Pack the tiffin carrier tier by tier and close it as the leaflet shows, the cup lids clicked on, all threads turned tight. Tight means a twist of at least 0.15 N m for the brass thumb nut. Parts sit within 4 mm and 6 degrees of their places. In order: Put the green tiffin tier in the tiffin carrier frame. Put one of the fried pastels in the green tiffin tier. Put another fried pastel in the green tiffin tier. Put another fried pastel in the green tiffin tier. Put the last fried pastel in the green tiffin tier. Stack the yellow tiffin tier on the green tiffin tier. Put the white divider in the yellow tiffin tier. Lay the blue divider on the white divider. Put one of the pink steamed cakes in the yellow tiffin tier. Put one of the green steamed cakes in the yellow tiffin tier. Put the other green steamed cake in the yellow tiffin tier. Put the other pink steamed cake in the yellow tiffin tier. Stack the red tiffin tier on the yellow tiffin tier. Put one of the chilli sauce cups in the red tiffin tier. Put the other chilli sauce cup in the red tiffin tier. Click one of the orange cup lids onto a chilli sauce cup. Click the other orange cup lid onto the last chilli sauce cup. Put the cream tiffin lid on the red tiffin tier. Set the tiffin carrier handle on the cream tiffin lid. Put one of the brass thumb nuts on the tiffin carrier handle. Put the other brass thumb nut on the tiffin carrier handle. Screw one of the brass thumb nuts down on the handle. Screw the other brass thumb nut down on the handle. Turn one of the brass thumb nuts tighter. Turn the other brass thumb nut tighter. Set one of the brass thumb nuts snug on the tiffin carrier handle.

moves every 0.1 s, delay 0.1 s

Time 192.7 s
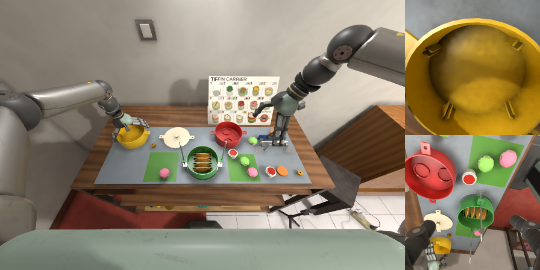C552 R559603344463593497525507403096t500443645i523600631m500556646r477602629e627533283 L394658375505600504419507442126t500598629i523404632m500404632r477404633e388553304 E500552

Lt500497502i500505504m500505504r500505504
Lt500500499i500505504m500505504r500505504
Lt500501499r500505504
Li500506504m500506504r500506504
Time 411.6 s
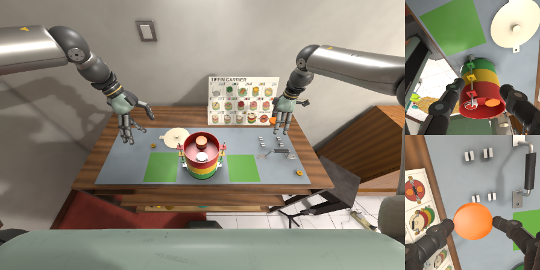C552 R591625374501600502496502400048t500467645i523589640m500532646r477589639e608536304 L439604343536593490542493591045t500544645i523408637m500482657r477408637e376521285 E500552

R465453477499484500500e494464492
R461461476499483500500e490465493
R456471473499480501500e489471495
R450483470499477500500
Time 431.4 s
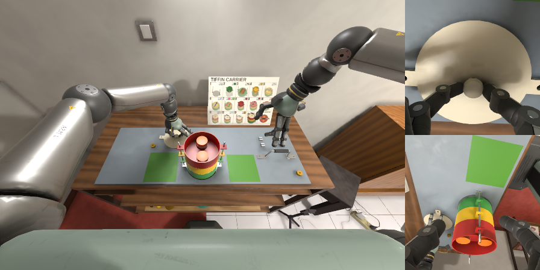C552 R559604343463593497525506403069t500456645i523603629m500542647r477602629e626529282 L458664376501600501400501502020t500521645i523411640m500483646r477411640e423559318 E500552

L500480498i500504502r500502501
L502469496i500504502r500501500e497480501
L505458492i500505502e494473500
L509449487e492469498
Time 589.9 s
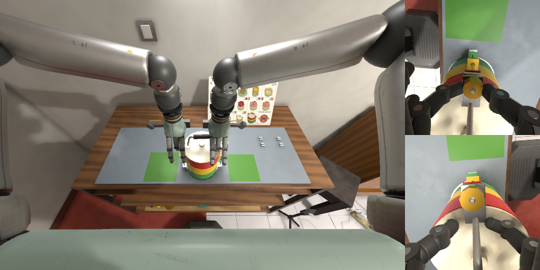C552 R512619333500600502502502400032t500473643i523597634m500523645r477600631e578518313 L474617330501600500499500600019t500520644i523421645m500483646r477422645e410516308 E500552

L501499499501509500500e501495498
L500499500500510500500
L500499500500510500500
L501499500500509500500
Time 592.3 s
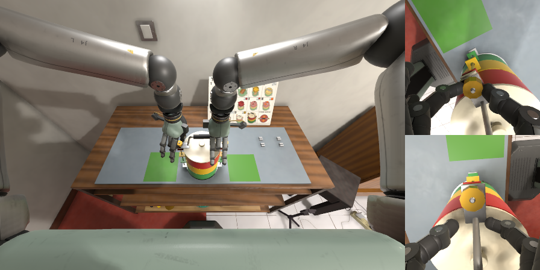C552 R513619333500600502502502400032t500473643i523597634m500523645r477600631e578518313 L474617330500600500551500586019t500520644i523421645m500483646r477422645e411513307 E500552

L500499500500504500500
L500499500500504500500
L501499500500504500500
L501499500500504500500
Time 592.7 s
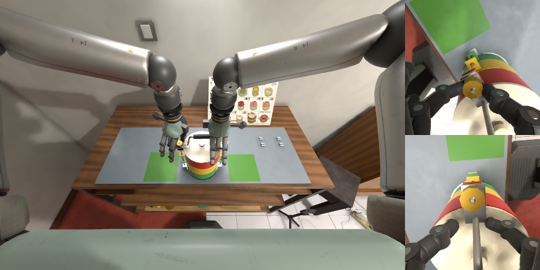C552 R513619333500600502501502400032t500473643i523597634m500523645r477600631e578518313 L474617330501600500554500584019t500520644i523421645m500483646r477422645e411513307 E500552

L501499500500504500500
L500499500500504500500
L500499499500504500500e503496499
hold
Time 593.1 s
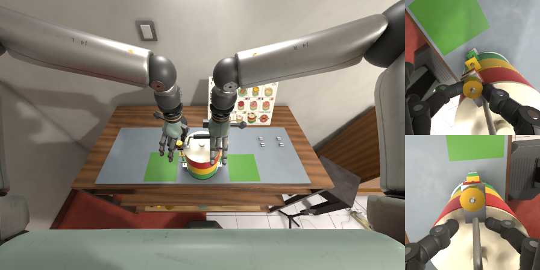C552 R513619333500600502501502400032t500473643i523597634m500523645r477600631e578518313 L474617330500600500558500581019t500520644i523421645m500483646r477422645e411513307 E500552

L501499499500503500500
L501499500500504500500
L501499500500506500500
L501499500501508500500
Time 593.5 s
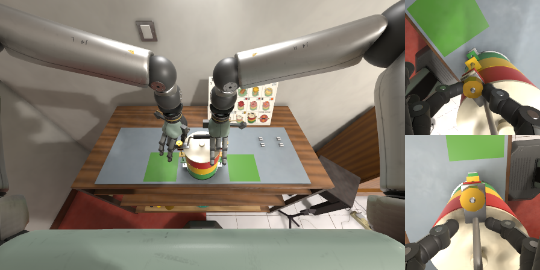C552 R513619333500600502501502400032t500474643i523597634m500523645r477600631e578518313 L474617330500600500562500579019t500520644i523421645m500483646r477422645e412512307 E500552

L501499500501507500500
L501499499500504500500
hold
L501500500500500500500
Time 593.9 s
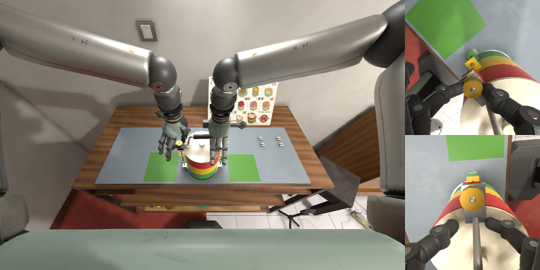C552 R513619333500600502501502400032t500474643i523597634m500523645r477600631e578518313 L474617330500600500568500574019t500520644i523421645m500483646r477422645e412512307 E500552

hold
hold
hold
hold
L500499500500504500500
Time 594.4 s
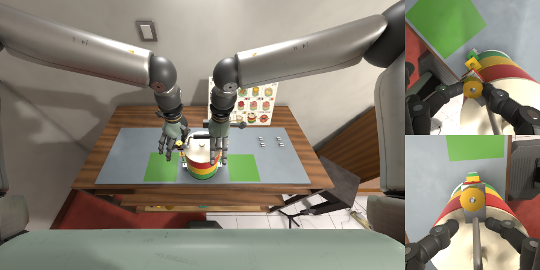C552 R513619333500600502501502400032t500474643i523597634m500523645r477600631e578518313 L474617330500600500567500574019t500520644i523421645m500483646r477422645e412512307 E500552

L500499500500506500500
L501500500
hold
hold
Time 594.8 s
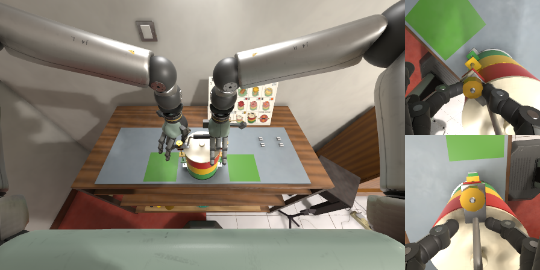C552 R513619333500600502501502400032t500474643i523597634m500523645r477600631e578518313 L474617330500600500570500571019t500520644i523422645m500483646r477422645e412512307 E500552

Lt500480492i500501500m500530485
Lt500493498m500511496
Lt500501500i500499500m500500501
Li500499500m500499500
Lt500501500
L500500500500501500500t500501500
Lt500503500i500499499m500498500r500498499
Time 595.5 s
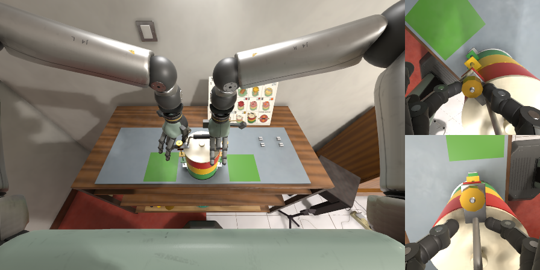C552 R512619333500600502501502400032t500474643i523597634m500523645r477600631e578518313 L474617330500600500571500571024t500522644i523421645m500480647r477422645e412511307 E500552

Lt500508500i500491495m500493500r500491496
Lt500510500i500486492m500490499r500487493
Lt500507500i500486492m500493500r500483490
Lt500503500i500488492r500485490
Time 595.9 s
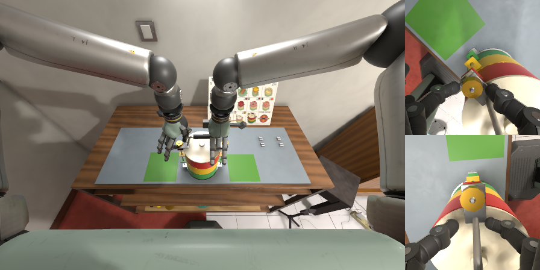C552 R512619333500600502501502400032t500474643i523597634m500523645r477600631e578518313 L474617330500600500571500570035t500527645i523414641m500475646r477415641e412511307 E500552

Li500490492r500488492
R502509497 L500500499500498500500i500492494
R502499497 L500500499500490500500r500497497
R502489498 L500499500500480500500i500497498r500498498
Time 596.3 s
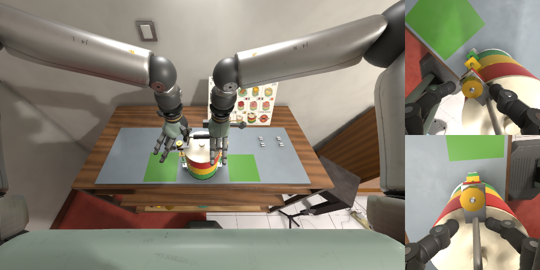C552 R512619333500600502501502400032t500473643i523597634m500523645r477600631e578518313 L474617330500600500570500571042t500530645i523400632m500471647r477399631e412512306 E500552

R501488499t500498501m500503501 L500499499500473500500
R501493498t500497500m500504500r500502498 L501499498501470500500r500497498
R507498497 L500499497501469501500r500496497e501504503
R515499498t500498500 L501499498500470500500r500498498
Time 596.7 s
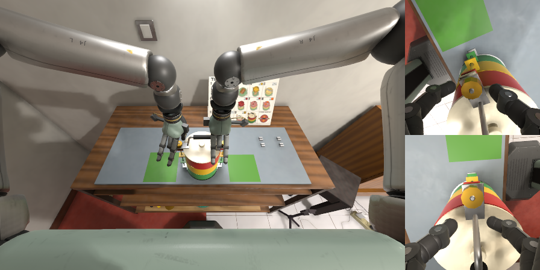C552 R513615332500600500502500400038t500471645i523597634m500527647r477601631e579516311 L474617330500600500540500592042t500530645i523398630m500471647r477399631e410514306 E500552

R521500498r500503497 L505500499500474500500
R521500498500498500500 L509500500500480500500r500499499
R515500499500486500500 L515499500500489500500
R508501499500474500500 L518500499500496500500
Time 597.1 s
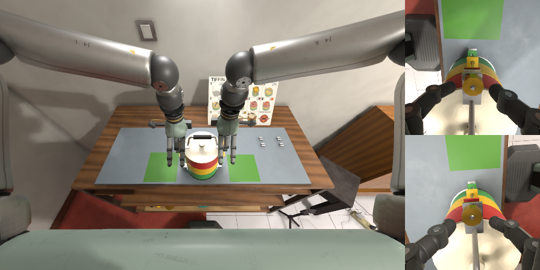C552 R521615332500600500503500400042t500470645i523597634m500529646r477600631e586516309 L476617330500600500502500600042t500530645i523398630m500471647r477399631e411515308 E500552

R503501499499467500500e497494498 L516502498
R500501499499465500500 L512503499
R498500499500467500500 L506502499
R499500498500472500500
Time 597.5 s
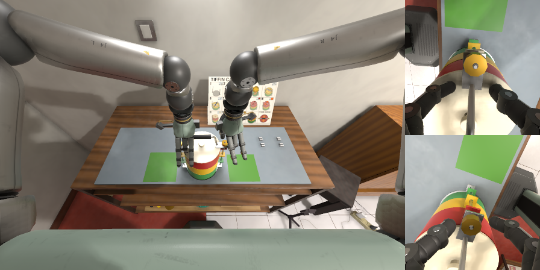C552 R523616332500600499547499412042t500470645i523597634m500529646r477600631e586514308 L483618330500600500498500600042t500530645i523398630m500471647r477398630e417516310 E500552

R500500498500483500500
hold
R500500499500499500500
hold
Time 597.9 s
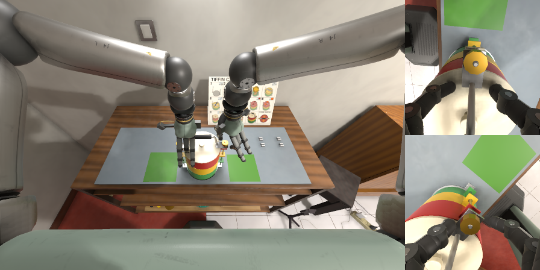C552 R523616332501600499569499427042t500470645i523597634m500529646r477600631e585513307 L483618330500600500499500600042t500530645i523398630m500471647r477398630e418516310 E500552

hold
L500500499
L500502499
L500505499
L500506499
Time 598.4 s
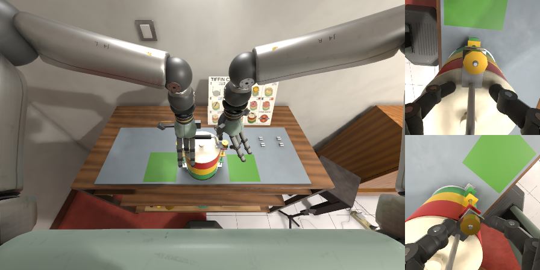C552 R523616332501600498569498427042t500470645i523597634m500529646r477600631e585513307 L483618330500600500499500600042t500530645i523398630m500471647r477398630e418517310 E500552

L500508499
hold
Lt500498500m500503500r500499499
Lt500494499i500502502m500510499r500502501
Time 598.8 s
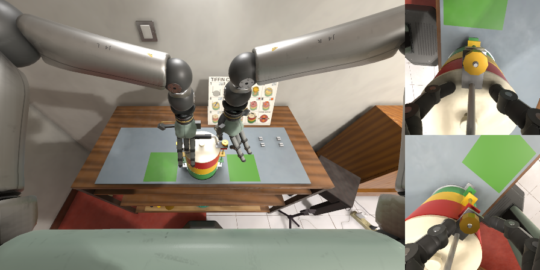C552 R523616332501600499569499427042t500470645i523597634m500529646r477600631e585513308 L483619331500600500499500600042t500530644i523398630m500471646r477398630e418517311 E500552

Lt500489498i500505504m500517497r500505504
L500508498t500487497i500508506m500520495r500507505
R499499500 L500509496t500490498i500507505m500511497r500506504
R497500500 L499509497t500496500i500506505m500503500r500503502
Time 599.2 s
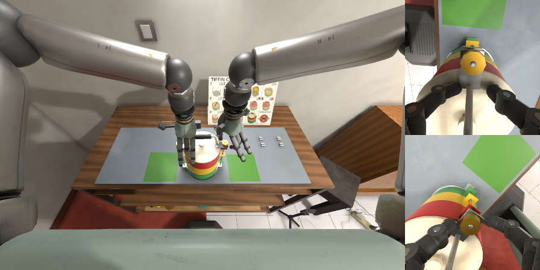C552 R523616332501600498569498427042t500470645i523597634m500529646r477600631e585513308 L483619331500600501498499600028t500525643i523403634m500480644r477406636e418517311 E500552

L499509498t500500502i500507504m500500502r500499499
R499500500 Lt500501502i500507504m500499502
L499510499t500503502i500502501m500497502r500495496
Li500501500m500496502r500493495
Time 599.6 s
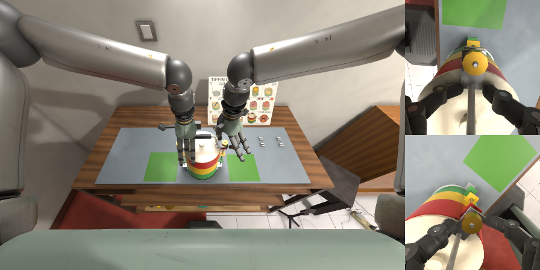C552 R522616332501600499569498427042t500470645i523597634m500529646r477600631e584513309 L483619331500600501499499600023t500522642i523412640m500481644r477413641e418517311 E500552

L499510498t500505502i500497498m500496502r500492494
Li500496497m500495502r500491494
R500500501 Li500494496m500495503r500492494
Li500494496r500492494
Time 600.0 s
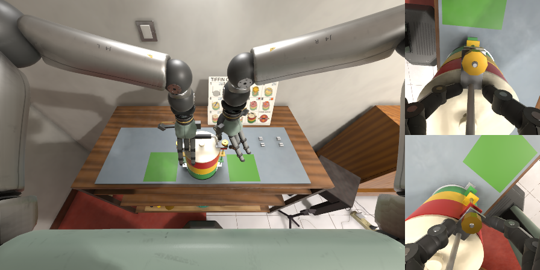C552 R522616332501600499569499427042t500470645i523597634m500529646r477600631e584513309 L483619331500600501499499600024t500522642i523410638m500480643r477408638e418518312 E500552

Lt500506503i500495497r500494495
Li500496497m500494503r500495496
Li500497498
Lr500497497
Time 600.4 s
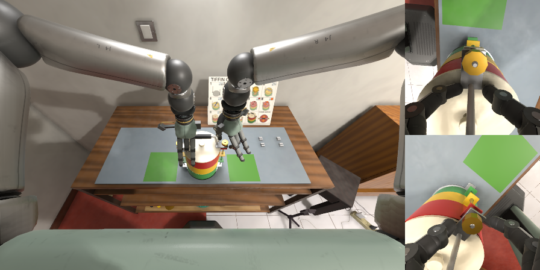C552 R522617333501600499569499427042t500470645i523597634m500529646r477600631e584513309 L483619331500600501499499600024t500522642i523404634m500480644r477402634e418518312 E500552

Rt500503500i500506495m500497500r500502498 Li500498498r500498498
Rt500504500m500495500
Rt500504500 Li500499499r500497497
Rt500504500m500495500
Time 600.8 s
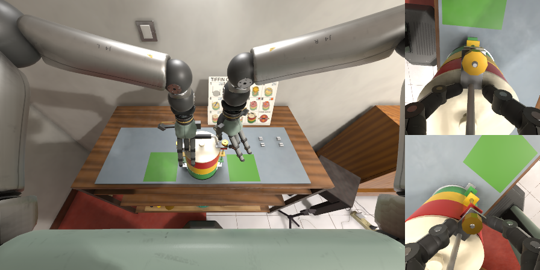C552 R522616333501600499569499427037t500472645i523601631m500526646r477600632e584513309 L483619331500600501499499600024t500522642i523402632m500480644r477403634e418518312 E500552

Rt500504500m500495500
Rt500504500m500495500 Li500499500
Rt500504500m500495500
Rt500504500m500495500
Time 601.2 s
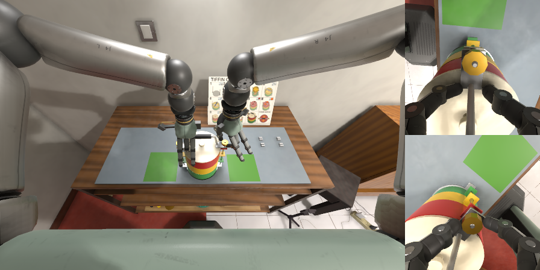C552 R522616333501600499569499427027t500476645i523603629m500521646r477600632e584513309 L483619331500600501499499600024t500522642i523400631m500480644r477404635e418518311 E500552

Rt500504500m500501500 Li500500499
Rt500503499m500493498
Rt500514495i500497502m500477490r500500499
Rt500523490i500494505m500463481r500497502 Li500499500
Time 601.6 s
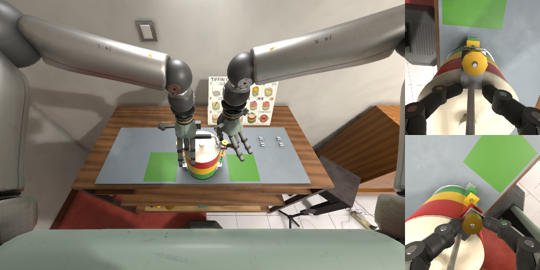C552 R522616333501600499569499427024t500478645i523602629m500519647r477600632e584513309 L483619331500600501499499600024t500522642i523401631m500480644r477404635e418518311 E500552

R499499500500502500500t500526488i500494505m500461477r500495504
R499499500500506500500t500526487i500494505m500461477r500495504
R499499500500508500500i500494505r500497502
R498499500500509500500i500493505r500498502
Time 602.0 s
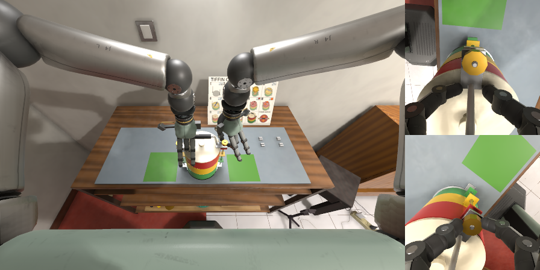C552 R522617333501600498565498424019t500480644i523595635m500517646r477592638e584513309 L483619331500600501499499600024t500521642i523399631m500480644r477404635e418517311 E500552

R498499499500509500500t500525488i500493505r500498501
R498499499500509500500
R498499500500510500500
R498499500500510500500
